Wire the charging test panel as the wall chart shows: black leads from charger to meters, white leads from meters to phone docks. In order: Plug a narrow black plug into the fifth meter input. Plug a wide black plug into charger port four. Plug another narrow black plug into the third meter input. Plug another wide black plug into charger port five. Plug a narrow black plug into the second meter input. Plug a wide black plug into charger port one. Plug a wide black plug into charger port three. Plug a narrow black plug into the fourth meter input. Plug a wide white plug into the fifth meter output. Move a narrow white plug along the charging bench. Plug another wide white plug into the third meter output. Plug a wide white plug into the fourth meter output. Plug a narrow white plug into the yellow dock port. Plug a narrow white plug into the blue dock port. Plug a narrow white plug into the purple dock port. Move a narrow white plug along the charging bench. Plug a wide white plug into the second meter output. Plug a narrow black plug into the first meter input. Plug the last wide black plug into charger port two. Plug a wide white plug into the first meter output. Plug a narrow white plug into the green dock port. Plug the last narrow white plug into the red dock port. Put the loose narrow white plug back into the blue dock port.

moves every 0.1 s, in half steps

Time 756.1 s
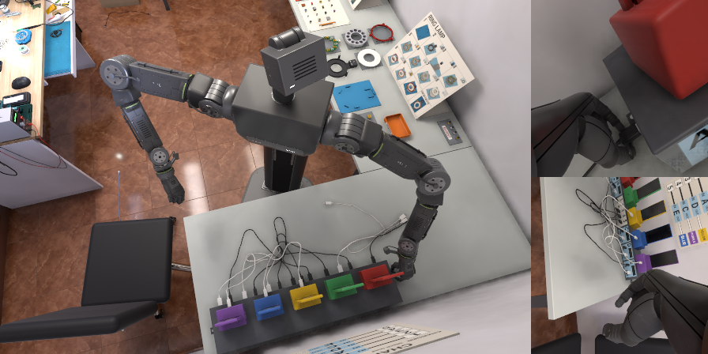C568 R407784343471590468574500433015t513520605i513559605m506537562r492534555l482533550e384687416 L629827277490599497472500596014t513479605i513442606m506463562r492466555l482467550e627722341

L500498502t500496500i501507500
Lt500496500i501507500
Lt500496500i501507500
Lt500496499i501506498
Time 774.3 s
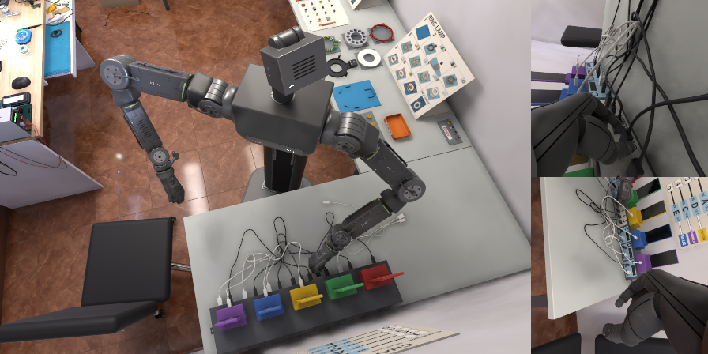C568 R407784343471590468574500433015t513520605i513559605m506537562r492534555l482533550e384687416 L548820278512580441597503524005t514473604i513448605m505463554r492465548l482466544e616741341

Lt500489497i501510497m500499498r499499499
Lt500488496i502512496
Lt501478492i504522491m500501500
L504500499t503467483i506532482m500500501
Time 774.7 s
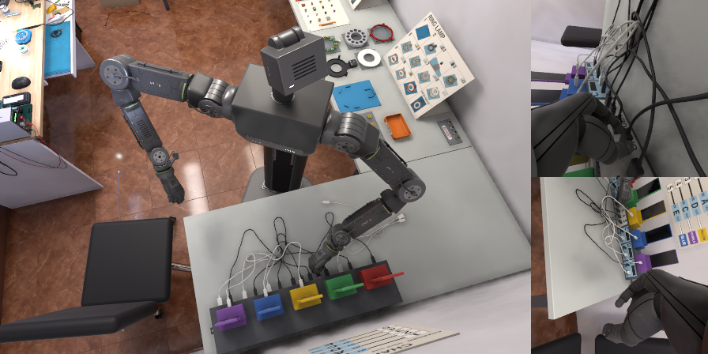C568 R407784343471590468574500433015t513520605i513559605m506537562r492534555l482533550e384687416 L548820278512580441597503524004t514472604i513449605m505463553r491464548l481465543e616741341

Lt503465481i507533480
Li508534479m500499499
L506500497
Lr500500499
L505500495500502498500
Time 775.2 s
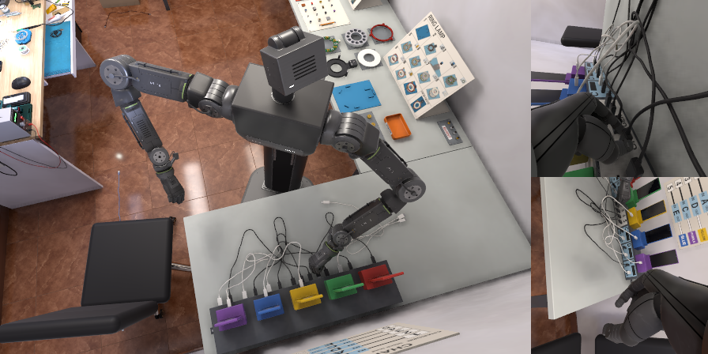C568 R407784343471590468574500433015t513520605i513559605m506537562r492534555l482533550e384687416 L548820278512580441597503524004t514471604i513449605m505462553r491464547l481465543e616741341

L507500493
L506500491499504496500
L508498488499504496500
L508498486499504496500
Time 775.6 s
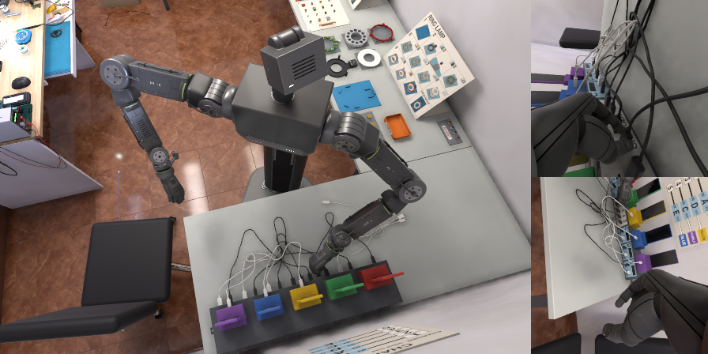C568 R407784343471590468574500433015t513520605i513559605m506537562r492534555l482533550e384687416 L548820278512580441598501522004t514471604i513449605m505462553r491464547l481465543e616740340

L508500486501504496500
L507500484501504496500
L509502484501504496500
L509502484
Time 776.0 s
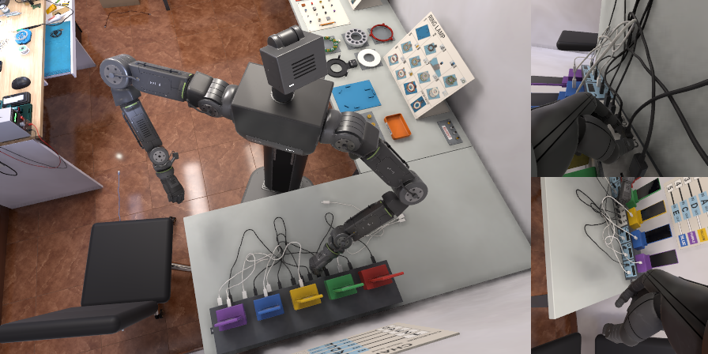C568 R407784344472590468574499433015t513520605i513559605m506537562r492534555l482533550e384687416 L549819277512580441598499519003t516471604i513449605m505462553r491464547l481465543e616738338

L509502484500502498500
hold
hold
L509502486t499467482
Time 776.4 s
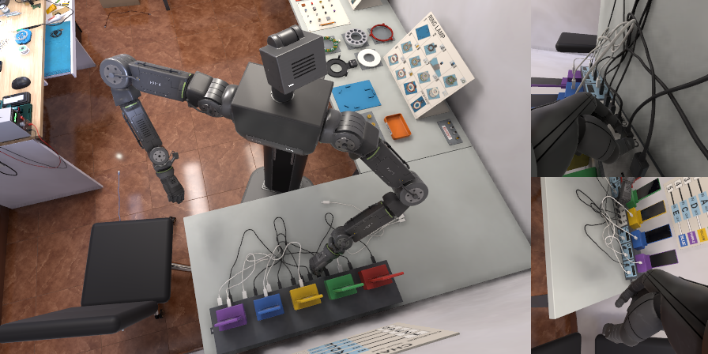C568 R407784344472590468574499433015t513520605i513559605m506537562r492534555l482533550e384687416 L549819277512580441598498518003t517471604i513448605m505462553r491464547l481465543e616738337

hold
hold
L511504484
L513504481
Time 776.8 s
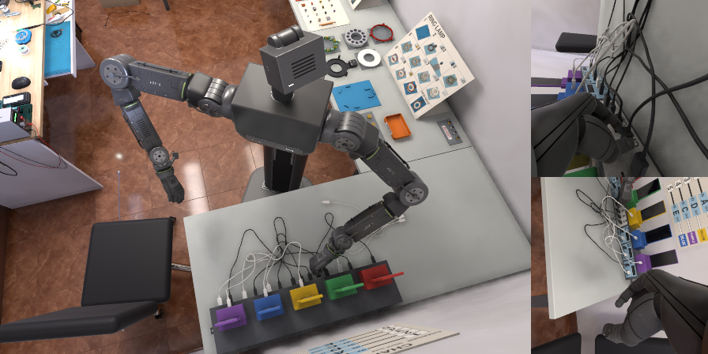C568 R407784344472590468574499433015t513520605i513559605m506537562r492534555l482533550e384687416 L549819277512580441598498517003t517471604i513448605m505462553r491464547l481465543e616738337

hold
L512504479t501467481
hold
L509502486
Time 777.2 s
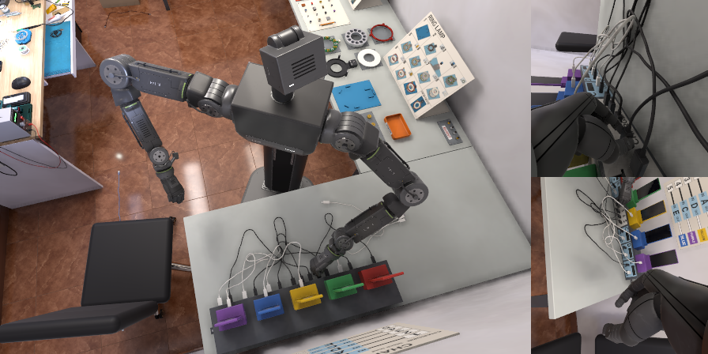C568 R407784344472590468574499433015t513520605i513559605m506537562r492534555l482533550e384687416 L549819276512580441598498517003t516471604i513448605m505462553r491464547l481465543e616737337

hold
hold
L505502493
L502500498
L500500502
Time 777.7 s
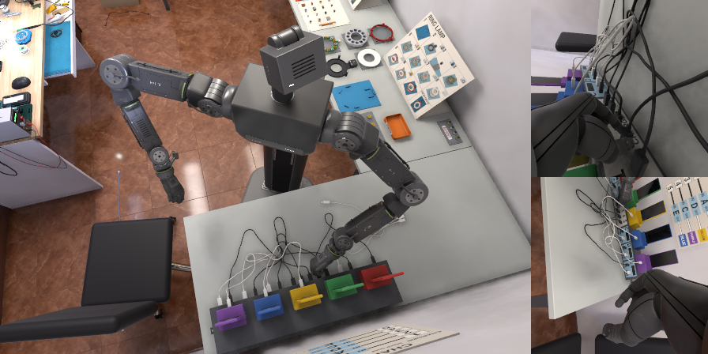C568 R407784344472590468574499433015t513520605i513559605m506537562r492534555l482533550e384687416 L549819276512580441598498517003t516470603i513448605m505462553r491464547l481465543e616738337

L497498507
hold
hold
L499498504t502473487i506529485
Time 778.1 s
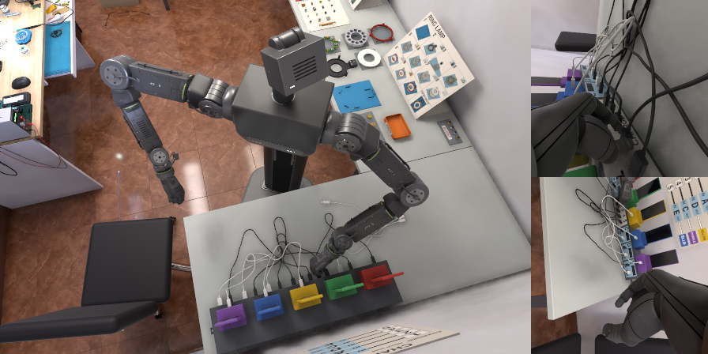C568 R407784343471590468574500433015t513520605i513559605m506537562r492534555l482533550e384687416 L549819276512580441598498518004t515471604i513448605m505462553r491464547l481465543e616738337

Lt501481492i504522491m500500499r500499499l500499499
Lt500483493i503520492
Lt501485495i503516494
Lt500494498i501506498m500500501r500501500l500501501
Lt501500500i500499500m500500501l500501501
Lt500500499
Lt500501500i500498500
Lt500501500i500498500
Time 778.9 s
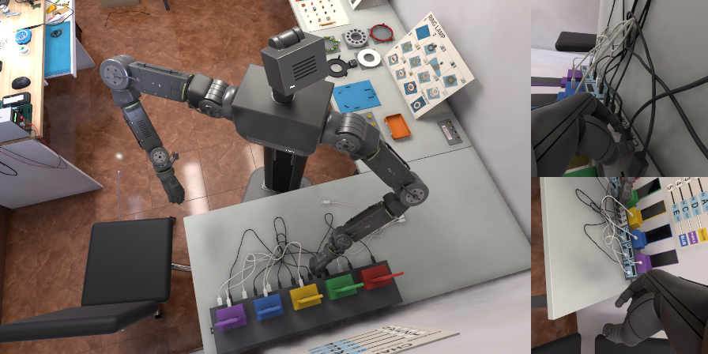C568 R407784343471590468574500433015t513520605i513559605m506537562r492534555l482533550e384687416 L549819277512580441598498518008t515474604i513446605m506462553r491464547l481465543e616738337

Lt500506500i500494500m500500501r500500501l501500501
Lt499507500i500495500m500499503r500502503l501501503
Lt498505500i500497500m500502506r500501505
Lm500502506r500501503l501502505
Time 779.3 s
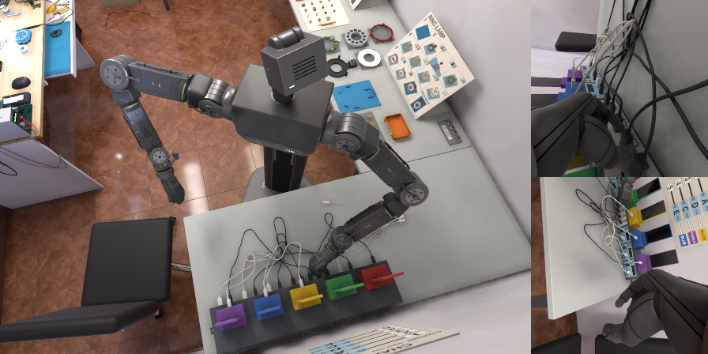C568 R407784343471590468574500433015t513520605i513559605m506537562r492534555l482533550e384687416 L549819277512580441598498518015t514479604i513442605m506462555r491466549l482466545e616738337

Lt498502501m500501506r500500502l500500503
Lt499503501m500501503r500501504
L501496504t499503501m500500502l500500501
L501480518m500500502l501501502
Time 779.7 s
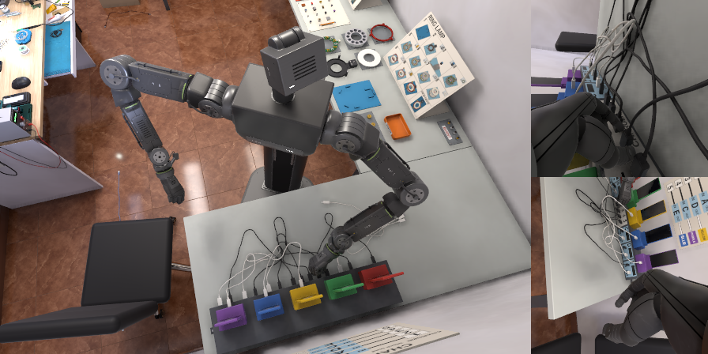C568 R407784343471590468574500433015t513520605i513559605m506537562r492534555l482533550e384687416 L549819277512580441598498518014t513479605i513442605m506464561r491466553l481466548e616738337

L503460534500498500500r500500502
L518452551498488500500
L541454561498476500500t500500499
L572470567496460499500
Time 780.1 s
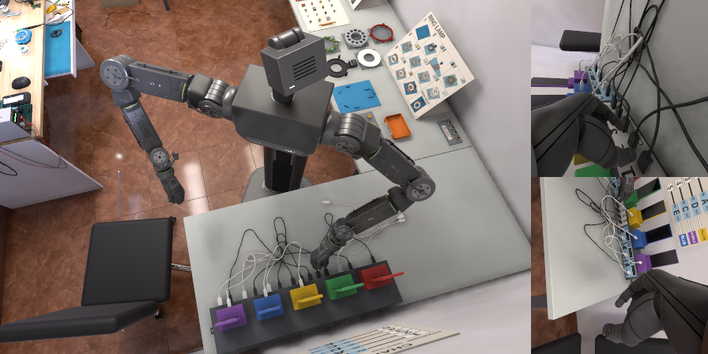C568 R407784343471590468574500433015t513520605i513559605m506537562r492534555l482533550e384687416 L551812284516580442597498524017t512482605i513441605m506464562r491467556l482467550e621733342

L597484567496448499500t501499500
L611496566494440499500
L619500564493436497500
L621502566493436497500
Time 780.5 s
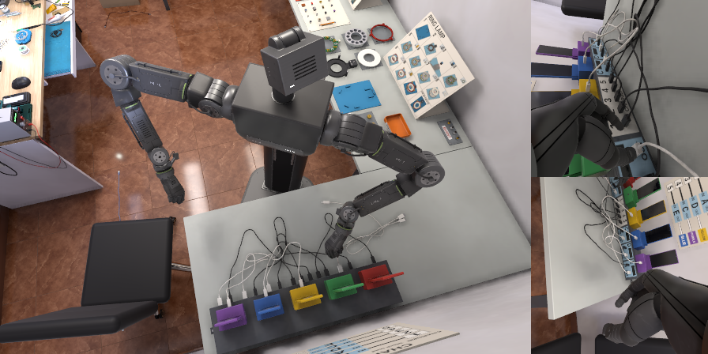C568 R407784343471590468574500433015t513520605i513559605m506537562r492534555l482533550e384687416 L569811295534578448585499553016t513481605i513441605m506464562r491467556l482467550e627727351

L621502566495436497500
L621502564495436497500
L621502564497436494500
L622502564497436494500
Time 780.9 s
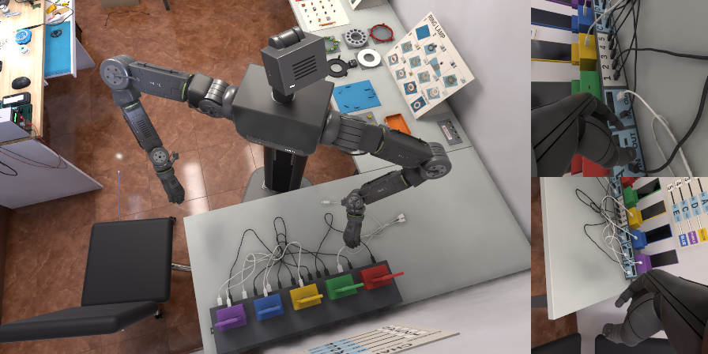C568 R407784343471590468574500433015t513520605i513559605m506537562r492534555l482533550e384687416 L590811306552577462560499580016t513481605i513441605m506464562r491467556l482467550e630720355

L622502564497436493500
L623502566497436493500
L624502563497436493500
L624502563498434492500
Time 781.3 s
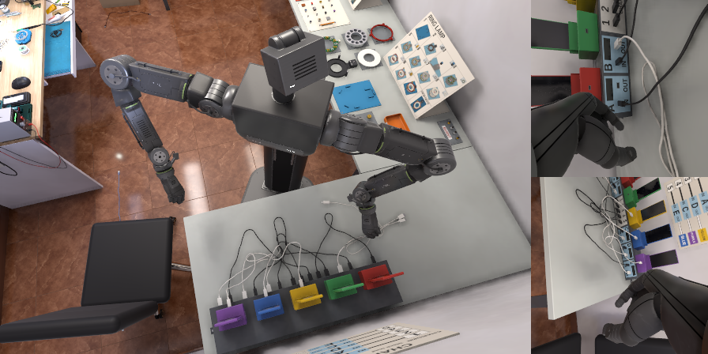C568 R407784343471590468574500433015t513520605i513559605m506537562r492534555l482533550e384687416 L610811318564575482527500596016t513481605i513441605m506464562r491467556l482467550e632716355

L624502563499434494500
L624502563501434494500
L622504562501436494500e499480476
L608516554501438494500e497498486
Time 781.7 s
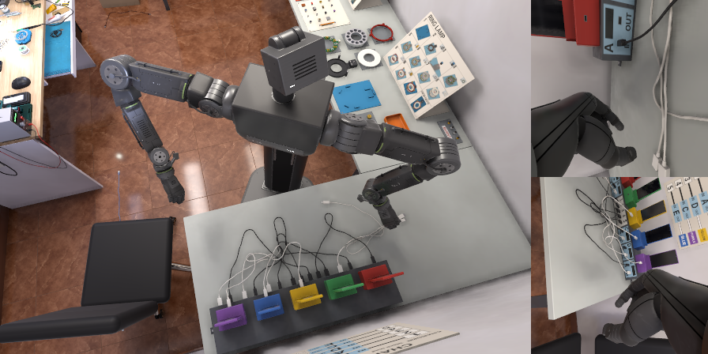C568 R407784343471590468574500433015t513520605i513559605m506537562r492534555l482533550e384687416 L629811327568573504495500600016t513481605i513441605m506464562r491467556l482467550e633711353

L590528544500440492500e497518505
L558542527501448494500
L531550514501460496500
L511540506500476498500
